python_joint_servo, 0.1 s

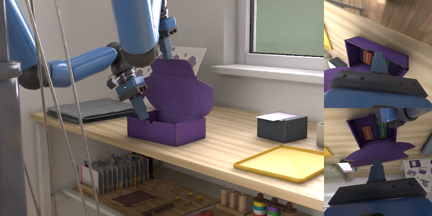R joints -24 37 92 -12 -113 31, 618 -16 1043, 32 -6 -95, 22 98 1, 0. L joints -11 18 84 25 -94 4, 541 31 851, 4 -44 -90, 19 88 -43, 0. Torso joints 689. Base. Camera -773 -809 1166, 85 50 -18, 50 -86 -1
right.servo_j([-0.426, 0.638, 1.603, -0.207, -1.964, 0.539])
right.gripper.move(0.000)
left.servo_j([-0.186, 0.310, 1.473, 0.442, -1.645, 0.067])
left.gripper.move(0.000)
torso.move(0.689)
base.move(0.000, 0.000, 0.000)

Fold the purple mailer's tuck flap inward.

right.servo_j([-0.439, 0.575, 1.605, -0.204, -1.913, 0.563])
left.servo_j([-0.188, 0.316, 1.440, 0.438, -1.635, 0.062])
torso.move(0.688)
